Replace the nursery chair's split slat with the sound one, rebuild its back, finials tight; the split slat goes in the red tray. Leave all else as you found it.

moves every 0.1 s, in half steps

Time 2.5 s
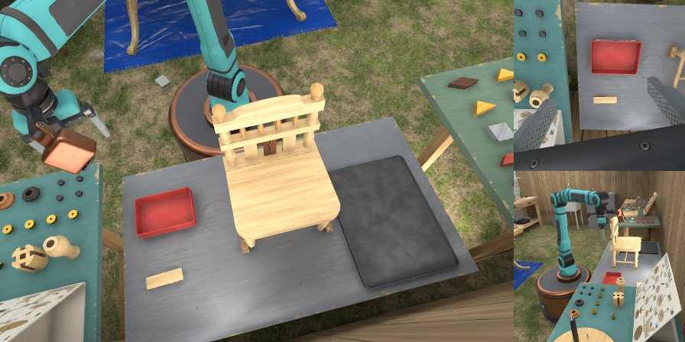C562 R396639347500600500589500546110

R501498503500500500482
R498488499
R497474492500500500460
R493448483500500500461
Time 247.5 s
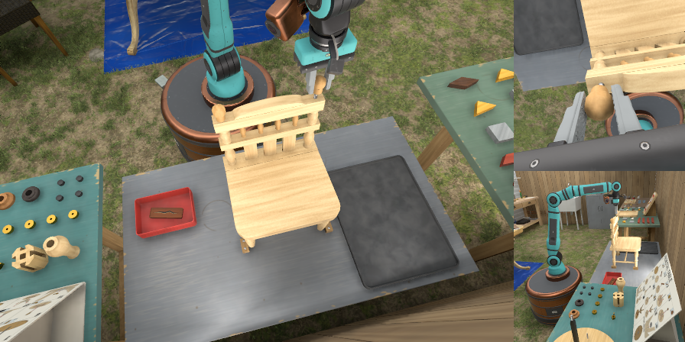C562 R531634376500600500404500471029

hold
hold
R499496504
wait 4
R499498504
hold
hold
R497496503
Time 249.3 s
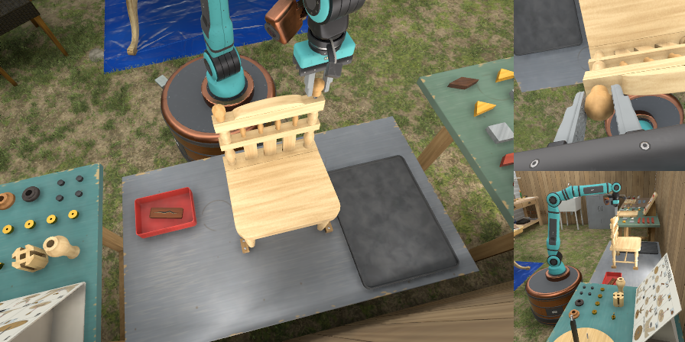C562 R531635376500600500404500471029

R498506501
R498506501
R499506502
R499496502
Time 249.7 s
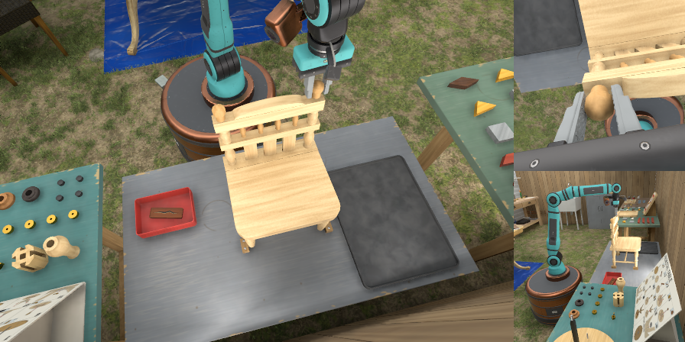C562 R530637376500600500404500471029

hold
hold
R497496503
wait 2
R499496502
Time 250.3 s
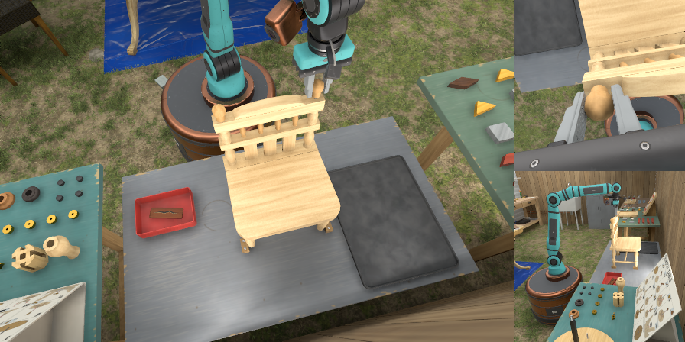C562 R530636376500600500404500471029

R499492502
R499490502
hold
R498496501
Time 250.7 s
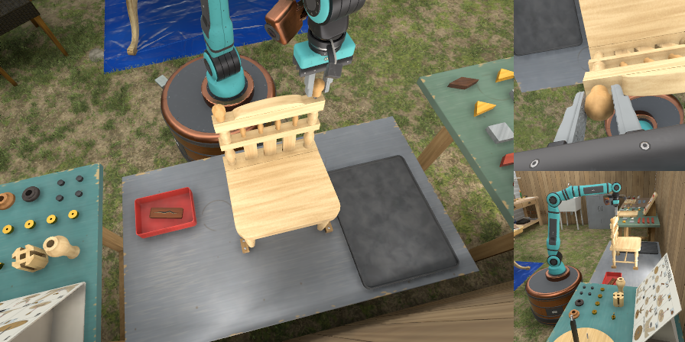C562 R531635376500600500404500471029

R498502501
R498504501
R499506504
R499504504
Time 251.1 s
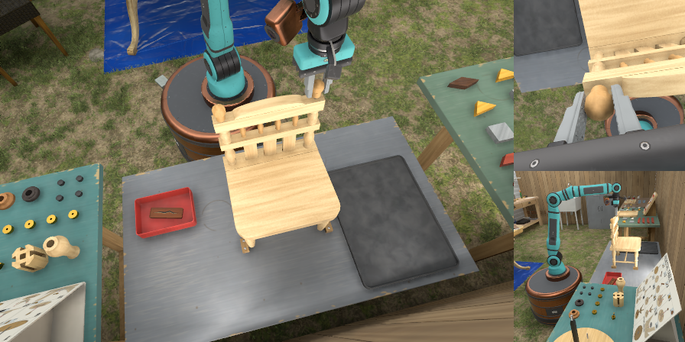C562 R530636376500600500404500471029

R499506504
R499506502
R499506502
R497504501
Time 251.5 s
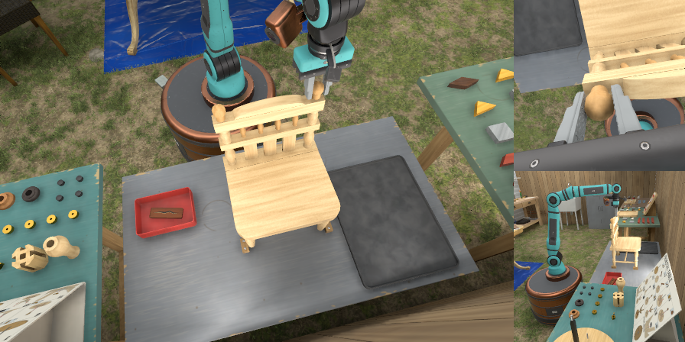C562 R531637376500600500404500471030

R499496502
hold
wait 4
R497498501498546499500
R497498501498592499500
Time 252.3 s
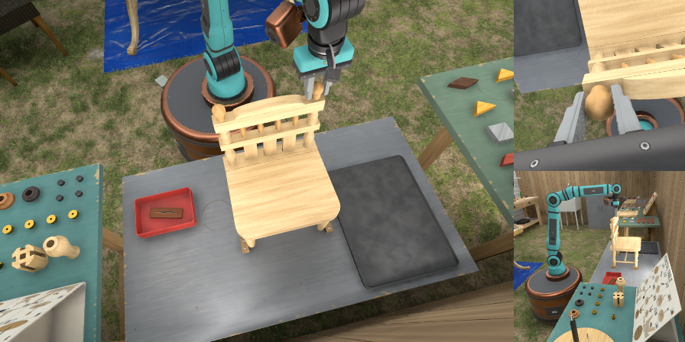C562 R531637376500600500403500476029

R496498501500630500500
R496498502500638500500
R496498503500640500500
R497498503500640500500
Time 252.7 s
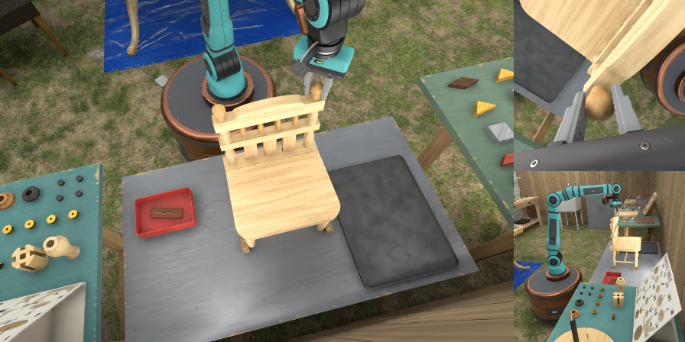C562 R530637376499600500414500552029

R498498504500640500500
R496498504499634499500
R498498503498608499500
R497498503500578500500
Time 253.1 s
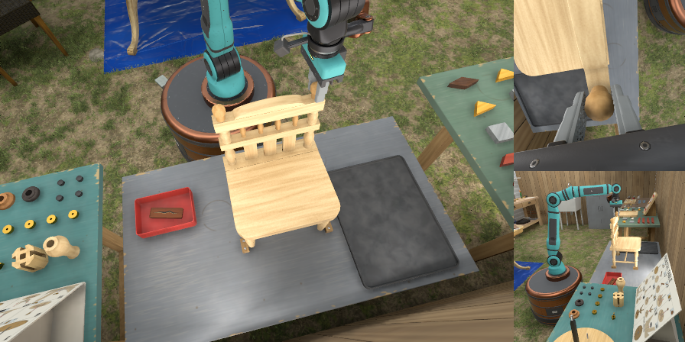C562 R530638376499600500477500597029

R497498503500554500500
R498498504500546500500
R498498504498544498500
R498498504500548498500
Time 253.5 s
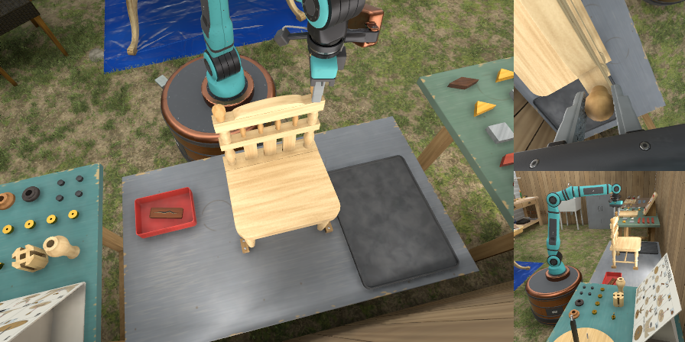C562 R530638376499600500508500600029

R498498504500574500500
R497498505500604500500
R497498505500628500500
R498498505500636500500
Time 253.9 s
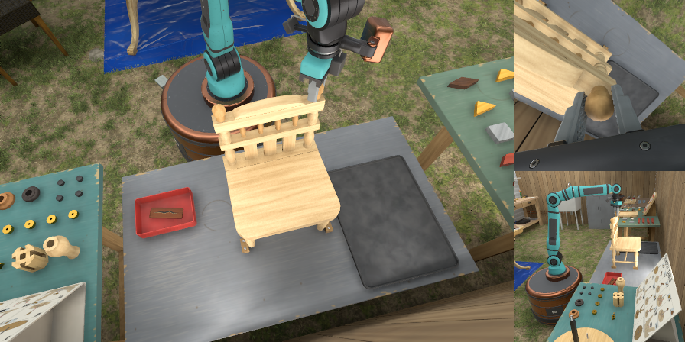C562 R530638376500600500558500581029

R498498504500640500500
R499498504500640500500
R500498504499640502500
R499498504499638502500
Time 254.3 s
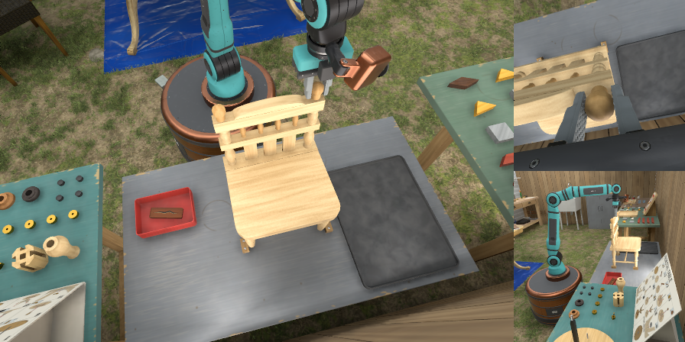C562 R530638376500600501599500511029

R500498502500638502500
R500498502500640500500
R499498503500640500500
R499498503498636501500
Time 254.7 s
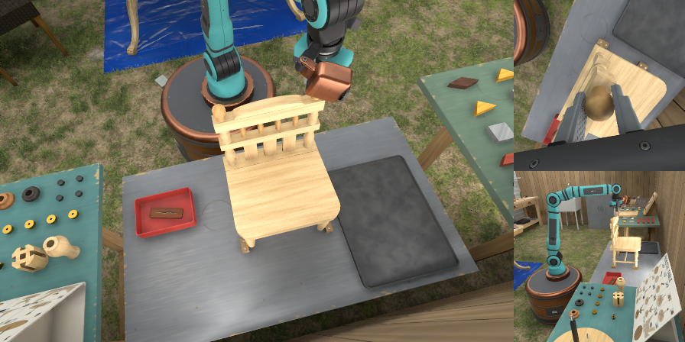C562 R531638376501600501575500434029

R499498501499610501500
R499498502499580502500
R499498502500558500500
R499498502500548500500
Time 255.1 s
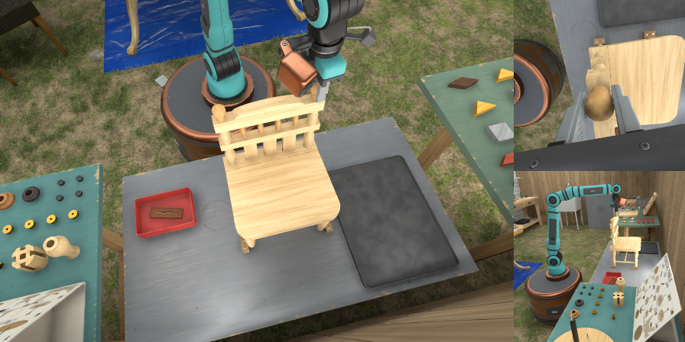C562 R531638376500600500528500404029

R499498502500546500500
R500498502500546500500
R498498502500570500500
R498498502500600500500
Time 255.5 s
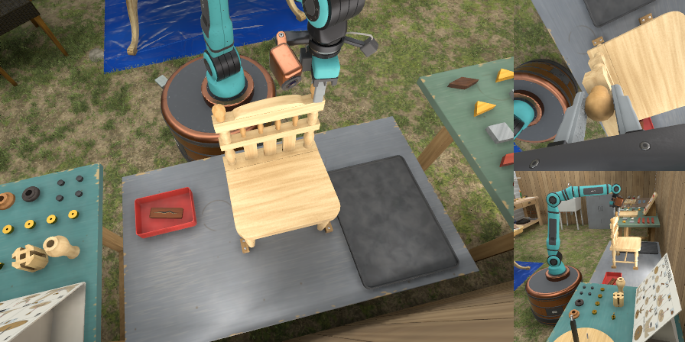C562 R531638376500600500498500400029

R498498502500626500500
R498498500500634500500
R498498501502602499500
R498498501502556499500
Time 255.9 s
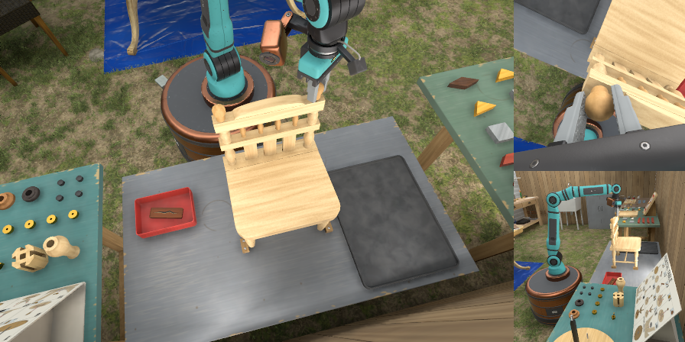C562 R531638376500600500432500427029

hold
hold
R499498501500500500500
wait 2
R499498501500500500510
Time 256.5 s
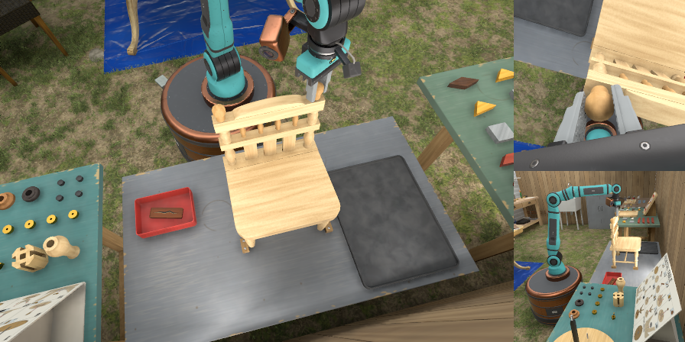C562 R531638376500600500426500433029

hold
hold
hold
R499496504499496499500
R499496504499462499500
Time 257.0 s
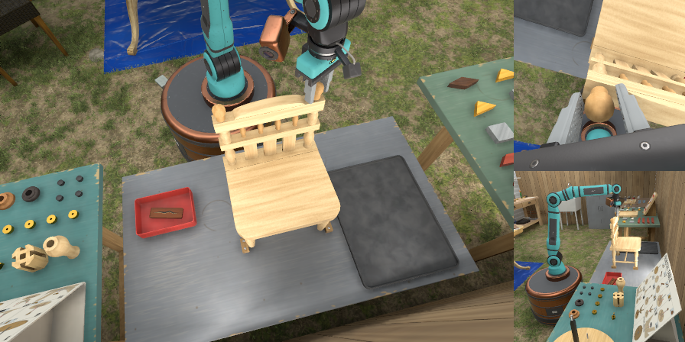C562 R531638376500600500426500433039

R497496503499418499500
R497496503500380500500
R497498502500364500500
R499498503500360500500
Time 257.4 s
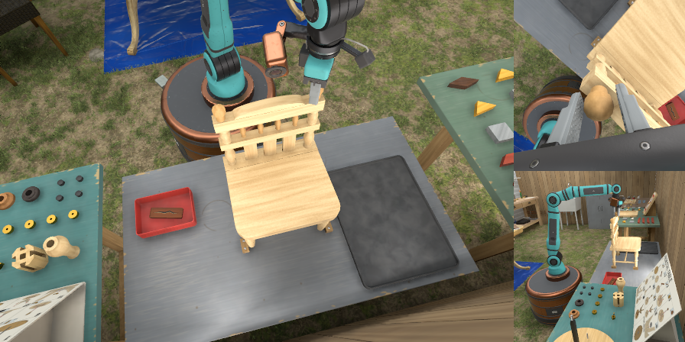C562 R531638376500600500476500403039

R499496502498360500500
R498496504498362500500
R497496504498362500500
R499496504500362500500
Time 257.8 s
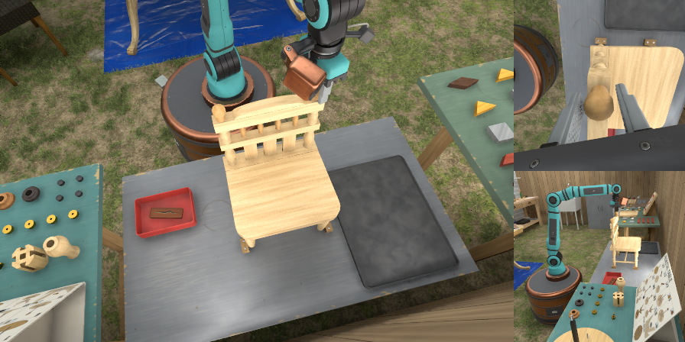C562 R531638376500600500555500417039

R498496503500360500500
R497496503500360500500
R497496502499360498500
R497496503499360498500
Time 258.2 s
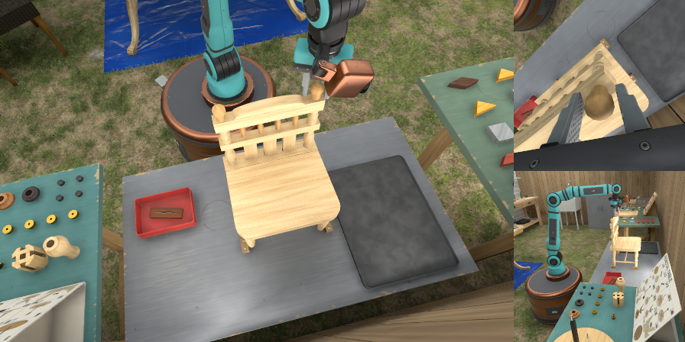C562 R530638376499600500599501485039

R498498502500362498500
R498498502500362500500
R499498502500362500500
R499496502500360500500
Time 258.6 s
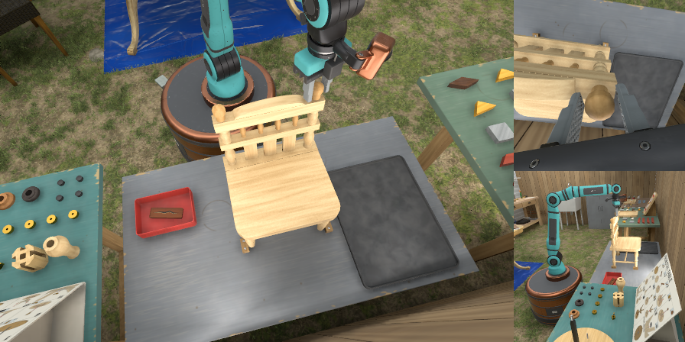C562 R530638376500600500578501563039

R497496503501360498500
R497496502502360499500
R497498504500362500500
R499498502500362500500
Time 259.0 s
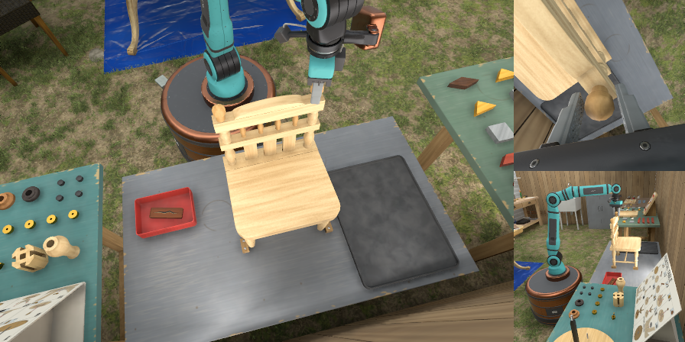C562 R530638376500600500505500600039

R500498502500360502500
R500496502500360502500
R499498502500360500500
R498496503500362500500
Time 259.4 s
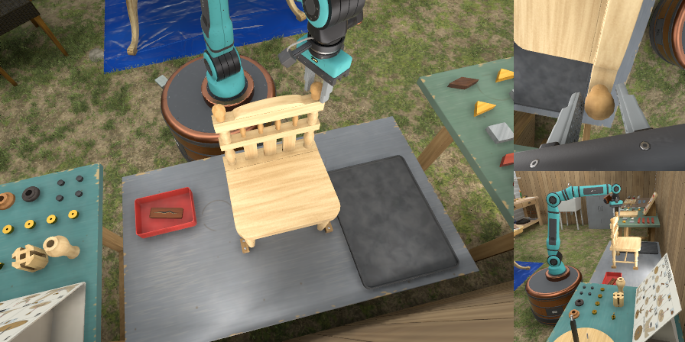C562 R531638376500600499429500571039

R497498503501362501500
R498498501501362502500
R499498503500364500500
R498496502500398500500
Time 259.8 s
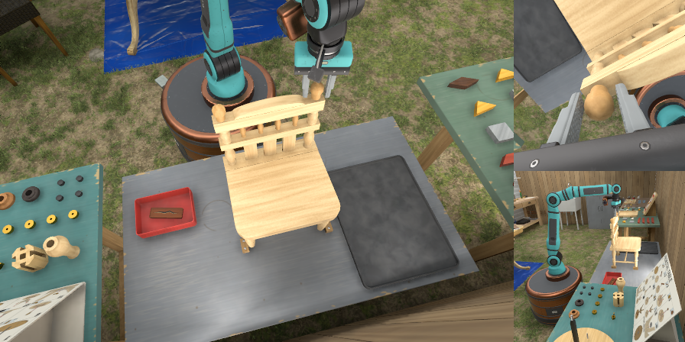C562 R530638376500600500400500496039

R498496504498442500500
hold
R499498502500496500460
R499496502500502500500
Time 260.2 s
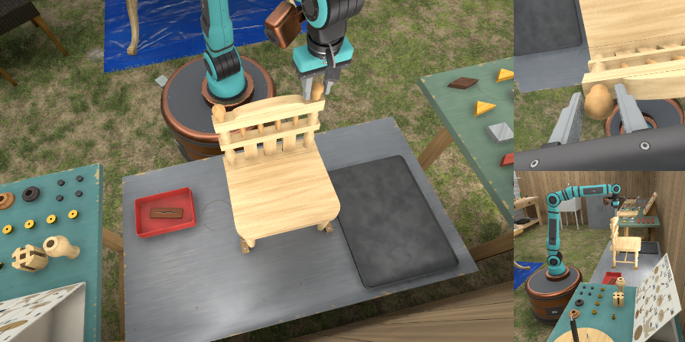C562 R530638376500600500404500470030

hold
hold
R498496501500504500500
R498496501500538500500
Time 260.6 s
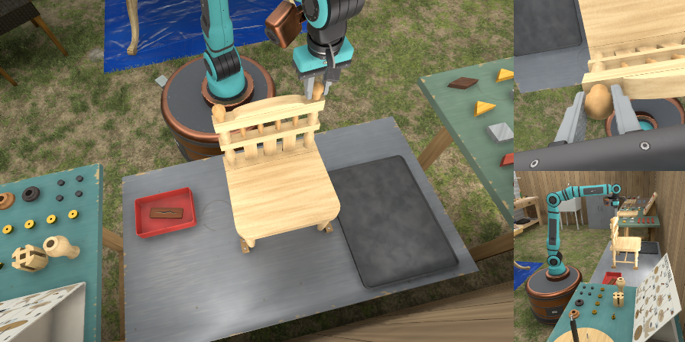C562 R530638376500600500404500472029

R498496501500582500500
R498498501500620500500
R498498502500636500500
R498498502500640500500
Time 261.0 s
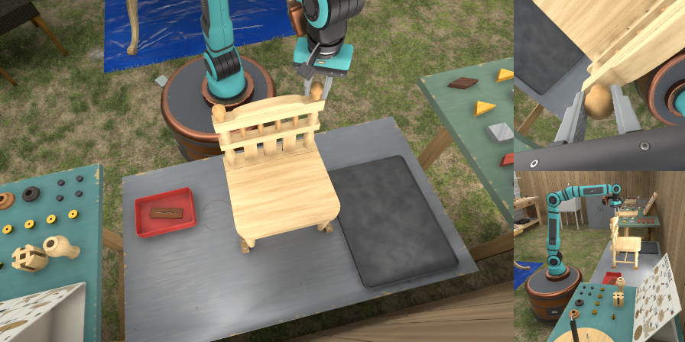C562 R531638376500600500408500538029

R499498502500642500500
R496498502500642500500
R497498503500640500500
R498498503500638500500
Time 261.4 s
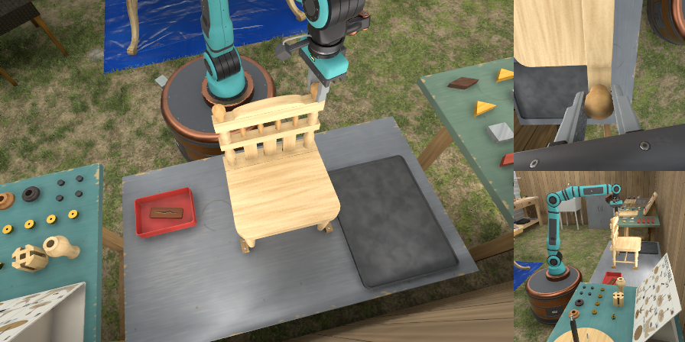C562 R531638376500600500467500594029

R496498503500638500500
R497498503500640500500
R498498504500640500500
R496498503500640500500
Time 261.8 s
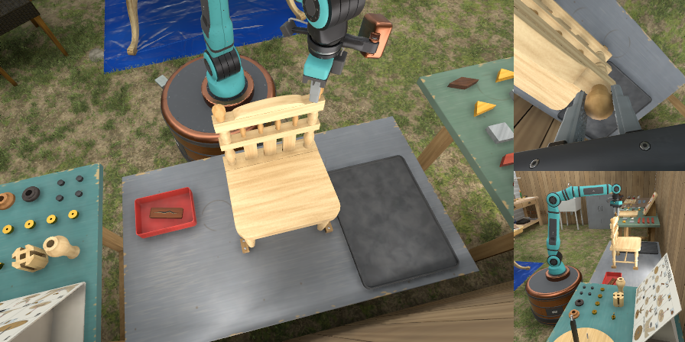C562 R531638376500600500548500588029

R497498503500640500500
R498498504500640500500
R497498503500638500500
R498498503500638500500
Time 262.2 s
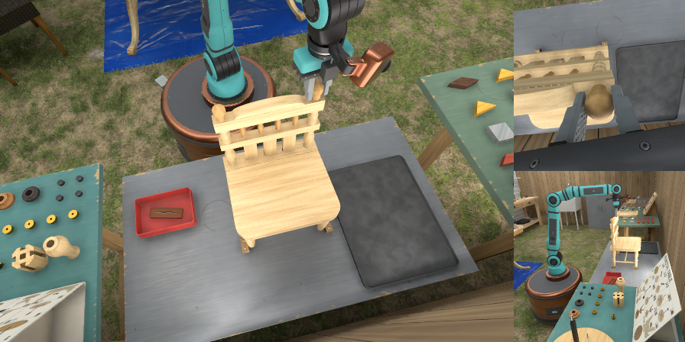C562 R531638376500600500597500524029

R499498504500638500500
R497498504500640500500
R498498504500640500500
R499498504500640500500
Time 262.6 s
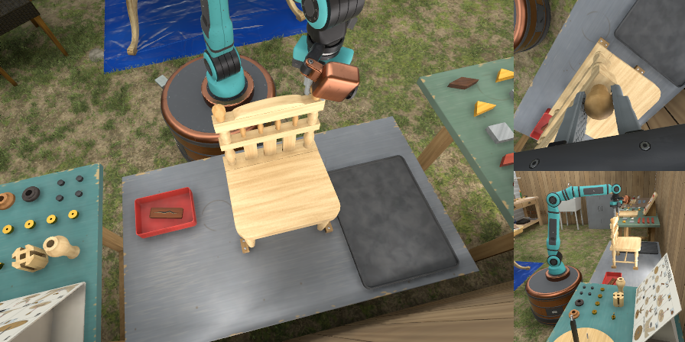C562 R530638376500600500583500444029

R497498504500640500500
R498498504500640500500
R498498503500640500500
R498498504500638500500
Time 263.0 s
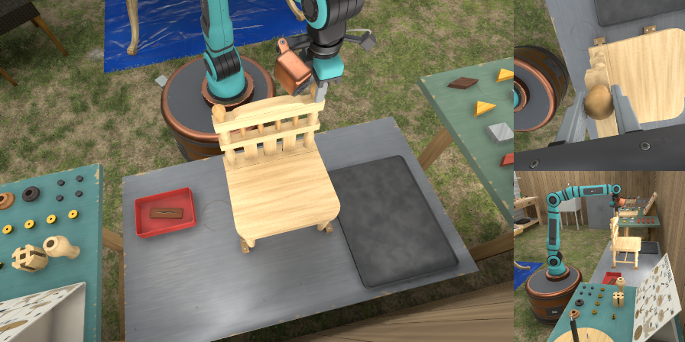C562 R530638376500600500514500401029

R499498504500638500500
R500498502500638500500
R498498502500636500500
R499498503500602500500
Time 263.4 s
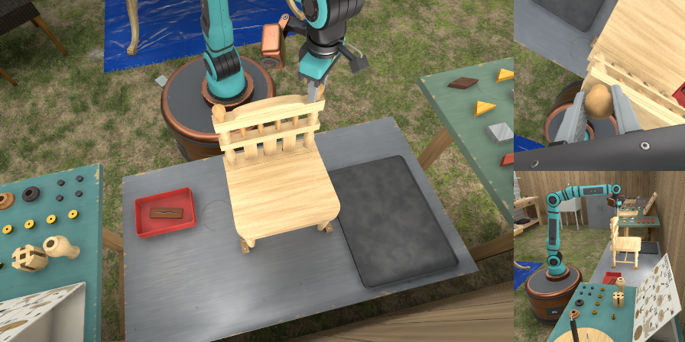C562 R530638376500600500437500422029

R499496503500558500500
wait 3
R499496501500500500511
hold
hold
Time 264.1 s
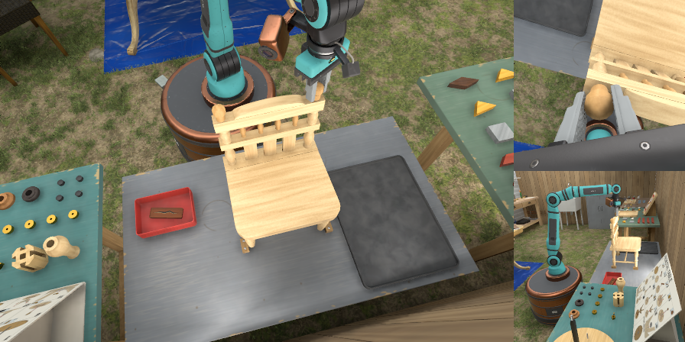C562 R530638376500600500426500433029

hold
hold
hold
R497498503500496500500
R497498503500462500500
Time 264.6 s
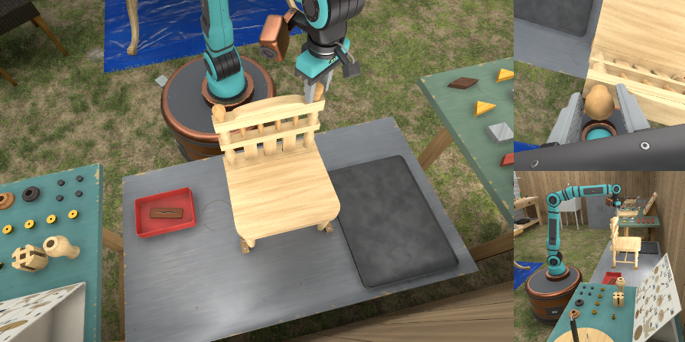C562 R531638376500600500426500433040

R497498503500416500500
R500496503500380500500
R500496503499364498500
R499496503499362498500
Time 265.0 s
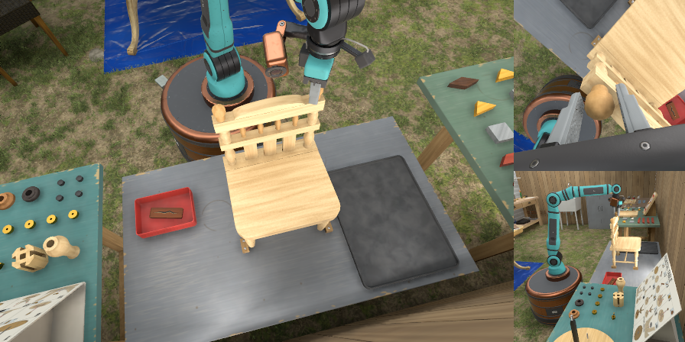C562 R531638376500600500476500403040

R497498503498360499500
R498498502498360500500
R498498502498360500500
R499496502500362500500
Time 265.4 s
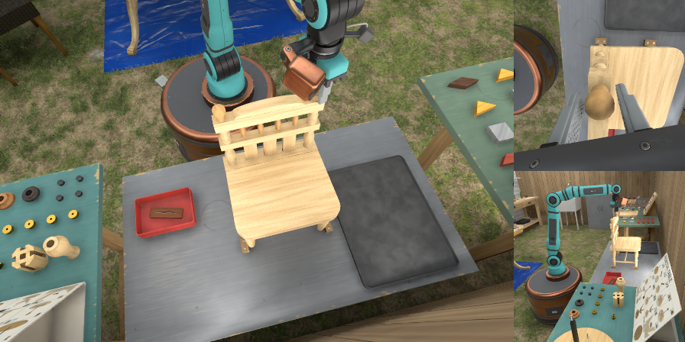C562 R531638376500600500556500417040

R498496503500362500500
R499496504500362500500
R498498504499360498500
R499498503499360498500
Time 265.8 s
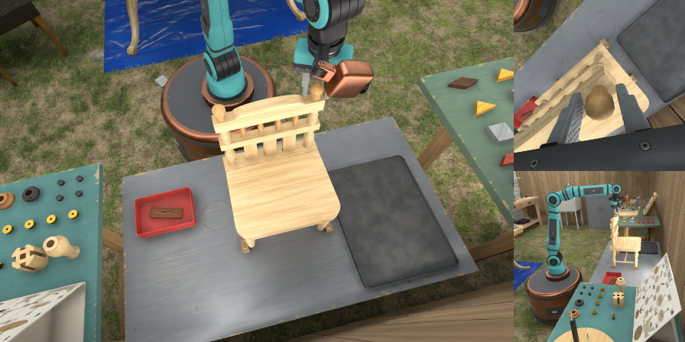C562 R531638376499600501599501485040

R498498500500360498500
R498496502500362500500
R498496501500362500500
R498496504500360500500
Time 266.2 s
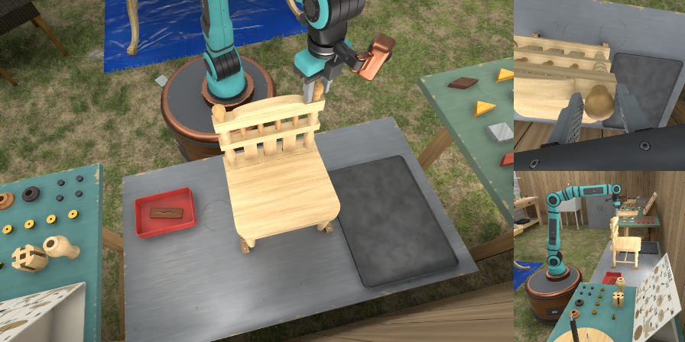C562 R530638376499600500578500563040

R497498503501360498500
R498498501502360499500
R498498501500362500500
R499496502500362500500
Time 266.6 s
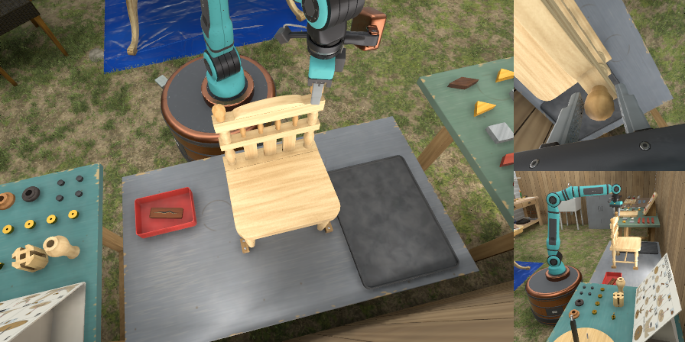C562 R530638376500600500505500600040

R498496504500362500500
R497496504500360500500
R499498502500360500500
R499498502500360500500
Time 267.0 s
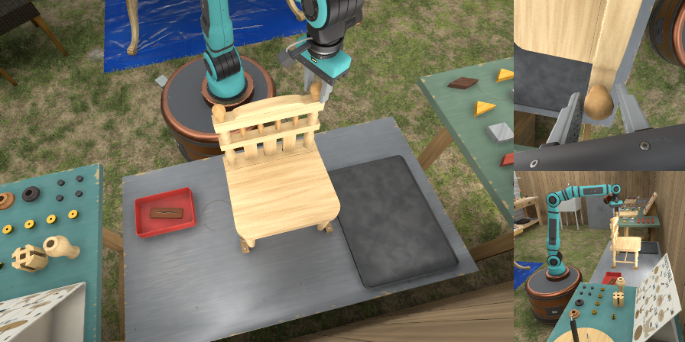C562 R530638376500600500429500571040

R499498501501362501500
R498498501501362502500
R499496503498364501500
R498496502498398500500
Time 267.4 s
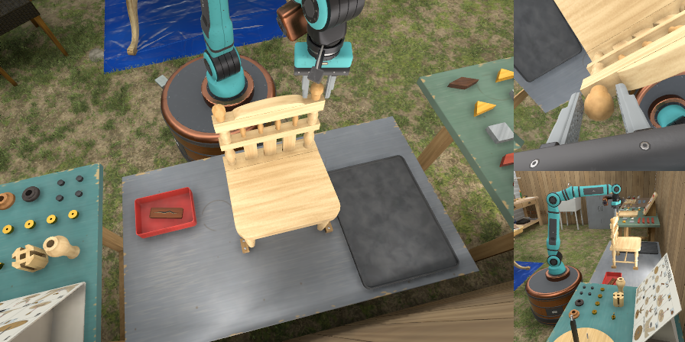C562 R530638376500600500400500496040

R498496504498442500500
hold
R499498502500496500460
hold
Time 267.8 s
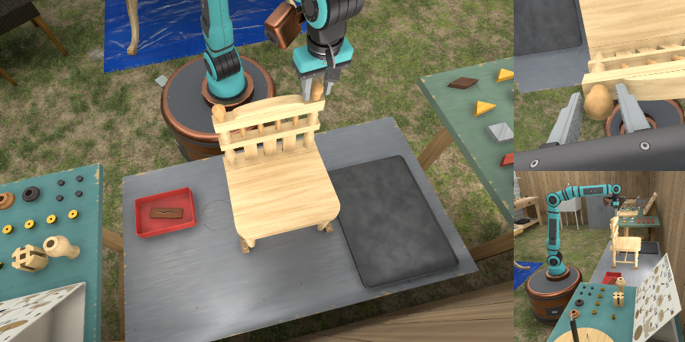C562 R530638376500600500404500470031

hold
R497496503500502500500
R497496503500504500500
R497498503500538500500
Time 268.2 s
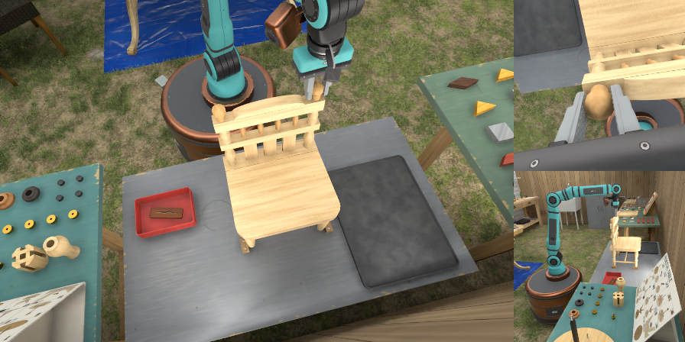C562 R530638376500600500404500472029

R497498503500582500500
R497498503500620500500
R498498502500636500500
R498498502500640500500
